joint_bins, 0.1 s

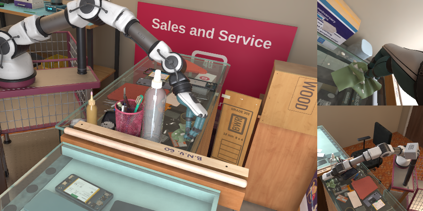R joints -54 59 -28 59 -6 29 15, 961 391 917, 21 -27 -94, 87 48 5, 0, tips 15 40 126, 22 52 126, 3 48 126, -13 47 121. Camera 1604 -86 1441, -77 42 -48, 43 90 10

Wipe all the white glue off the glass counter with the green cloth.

128 125 129 133 129 125 128 0 128 129 127 128 128 128 128 128 128 128 128 128
